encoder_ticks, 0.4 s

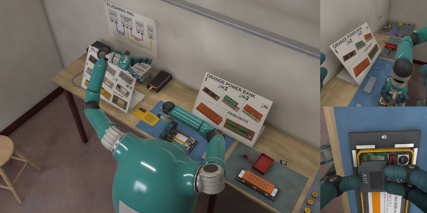R joints 79 4 -63 80 64 -98 92, 374 137 38, 1 0 -100, 99 -13 1, 29, tips 0 -25 130, 12 21 131, -12 21 131. L joints 44 64 19 91 -54 92 -130, 440 309 421, 24 -93 -30, -97 -24 -4, 126, tips 0 75 145, 12 -74 147, -12 -74 147. Torso joints 478. Base. Camera -651 -401 1609, 57 33 -75, 47 -88 -3
2949,2092,1328,2953,2774,930,3100,29,0,-25,130,12,21,131,-12,21,131,2549,2779,2267,3082,1431,3096,570,126,0,75,145,12,-74,147,-12,-74,147,478,0,0,2048

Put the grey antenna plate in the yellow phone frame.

2946,2086,1322,2940,2765,937,3102,15,0,-19,127,12,16,129,-12,16,129,2548,2779,2268,3082,1431,3095,570,126,0,75,145,12,-74,147,-12,-74,147,478,0,0,2048
